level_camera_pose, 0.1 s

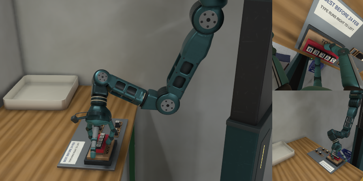R -144 706 1099, 0 100 -1, 11 1 99, 101, tips 0 -115 131, 27 15 155, -26 15 155. Base. Camera 780, 0 41 91, 100 1 0
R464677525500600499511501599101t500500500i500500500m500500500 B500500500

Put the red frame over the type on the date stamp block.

R464678525500600499511501599086t500499499i490494497m510494497
